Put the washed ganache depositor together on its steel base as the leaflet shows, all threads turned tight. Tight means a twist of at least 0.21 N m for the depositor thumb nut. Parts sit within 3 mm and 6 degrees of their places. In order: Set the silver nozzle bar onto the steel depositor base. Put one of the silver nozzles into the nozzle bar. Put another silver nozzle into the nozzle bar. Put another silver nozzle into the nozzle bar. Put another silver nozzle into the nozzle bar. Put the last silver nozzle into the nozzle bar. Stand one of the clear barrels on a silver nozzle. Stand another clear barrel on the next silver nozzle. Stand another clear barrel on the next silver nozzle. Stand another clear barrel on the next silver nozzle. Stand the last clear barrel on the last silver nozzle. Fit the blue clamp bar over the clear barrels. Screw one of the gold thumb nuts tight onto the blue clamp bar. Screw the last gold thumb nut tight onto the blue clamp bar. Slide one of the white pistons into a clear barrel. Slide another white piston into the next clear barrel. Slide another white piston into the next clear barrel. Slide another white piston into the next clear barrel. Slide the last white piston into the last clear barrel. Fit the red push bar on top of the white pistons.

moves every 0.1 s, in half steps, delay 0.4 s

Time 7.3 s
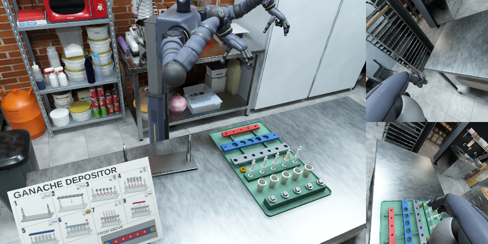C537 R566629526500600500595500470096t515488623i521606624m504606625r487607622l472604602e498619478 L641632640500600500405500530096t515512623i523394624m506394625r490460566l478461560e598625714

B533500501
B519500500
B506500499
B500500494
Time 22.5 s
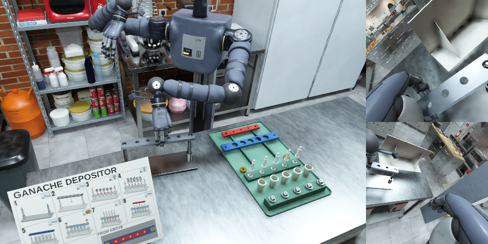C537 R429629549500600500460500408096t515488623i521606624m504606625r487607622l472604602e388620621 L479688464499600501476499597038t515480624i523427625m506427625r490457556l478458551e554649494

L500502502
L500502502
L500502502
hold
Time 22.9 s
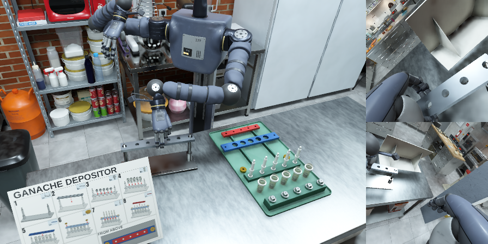C537 R429629549500600500460500408096t515488623i521606624m504606625r487607622l472604602e388620621 L479690464500600501475499597038t515480624i523427625m506427625r490457556l478458551e553650495

hold
hold
hold
L500498502
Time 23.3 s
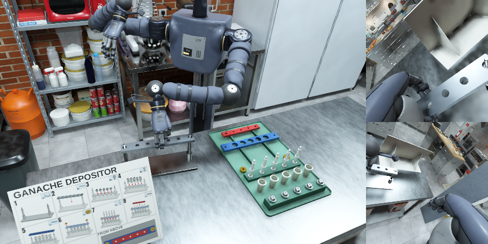C537 R429629549500600500460500408096t515488623i521606624m504606625r487607622l472604602e388620621 L479691464500600501475499597038t515480624i523427625m506427625r490457556l478458551e553651495

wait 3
L500498502
hold
Lt504466489m499517494
hold
hold
L502504500
L502510500500498500500
L502512500
L500510500
L502510500
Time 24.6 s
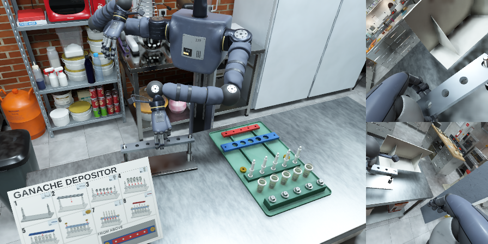C537 R429629549500600500460500408096t515488623i521606624m504606625r487607622l472604602e388620621 L479692464500600501475499597038t515480624i523427625m506427625r490457556l478458551e553651495

L502510502
hold
L500500500
hold
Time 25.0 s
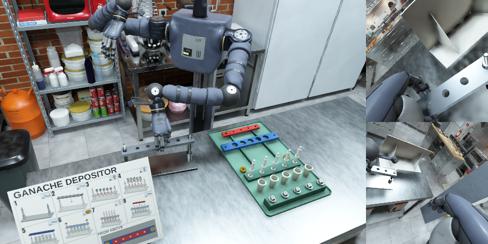C537 R429629549500600500460500408096t515488623i521606624m504606625r487607622l472604602e388620621 L479695464500600501475499597038t515480624i523427625m506427625r490457556l478458551e553652496

hold
L500502502
L500508502e502498500
L500512502e502500500
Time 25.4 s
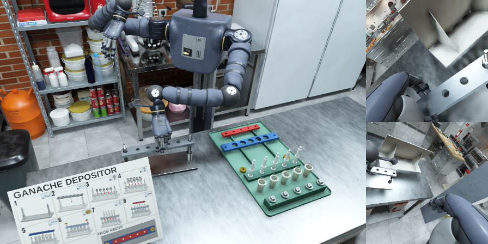C537 R429629549500600500460500408096t515488623i521606624m504606625r487607622l472604602e388620621 L479697464500600501475499597038t515480624i523427625m506427625r490457556l478458551e553653496

L502510500e502506502
L502510502e502506502
L500508500e502500500
L500506500
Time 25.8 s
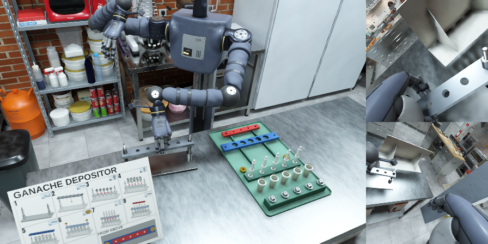C537 R429629549500600500460500408096t515488623i521606624m504606625r487607622l472604602e388619621 L479698464500600501475499597038t515480624i523427625m506427625r490457556l478458551e553653496

hold
hold
hold
L502502500
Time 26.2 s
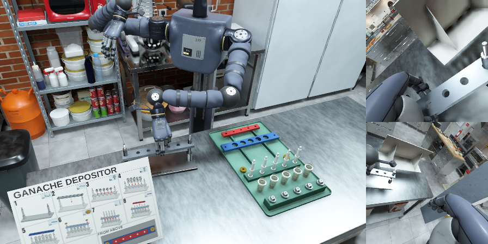C537 R429629549500600500460500408096t515488623i521606624m504606625r487607622l472604602e388619621 L479701464501600501475499597038t515480624i523427625m506427625r490457556l478458551e553654497

L502508500
L502512500
L500510500
L500510502
L500510502
